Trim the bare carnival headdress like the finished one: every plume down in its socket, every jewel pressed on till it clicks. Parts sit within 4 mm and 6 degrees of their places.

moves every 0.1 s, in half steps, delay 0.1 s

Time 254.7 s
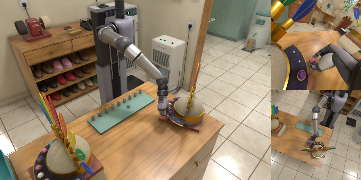C535 R547686453531594488463500407009t512524604i513553605m506537553r492536547e485603507

R544500510t501509497i501490497r500500499
R522498505t501506499i501493498
Rt501504499i501495499m500500501r500500501
Rt501505499i501495499m500500502r500499502
hold
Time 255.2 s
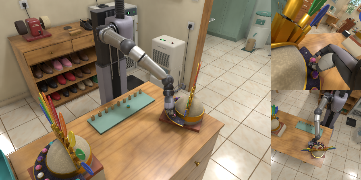C535 R553686454533594489466500406010t512523604i513553606m506537554r492536548e488606509

Rm500500502r500499502
hold
hold
R498496504
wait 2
R499498502499500502500
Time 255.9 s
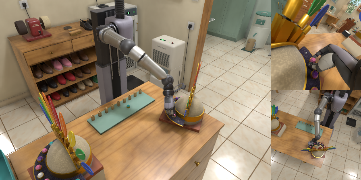C535 R553686454533594488466500406010t512523604i513553606m506537556r492535550e488606509

hold
R499498502
hold
R499500502
R498502499
R501508498
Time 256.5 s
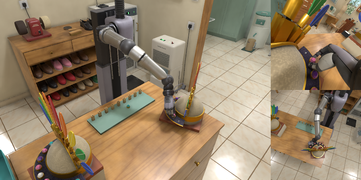C535 R553687454532594488466500406010t512523604i513553606m506537556r492535550e488606509

R500512500
R502512501t500503499i500497499
R499506502t499500500i500499500
Rt500499500i500502500
Rt500497500i500503500
